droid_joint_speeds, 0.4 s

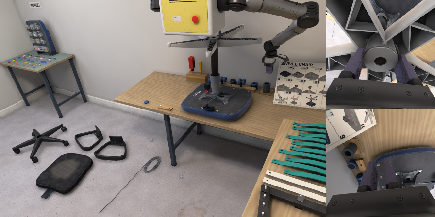R joints 60 54 -110 98 61 -51 -33, 396 -330 898, -1 0 -100, -100 -2 1, 18. L joints 72 16 -93 133 73 -95 135, 265 1 1157, -2 -1 -100, 31 -95 0, 65. Torso joints 564. Base. Camera -1225 -672 1640, 67 53 -52, 55 -82 -14

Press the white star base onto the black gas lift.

[0.00, 0.00, 0.00, 0.00, 0.00, 0.00, 0.00, 0.81, -0.04, 0.01, -0.05, -0.02, -0.07, 0.02, -0.02, 0.41, 0.000, 0.000, 0.000, 0.000]
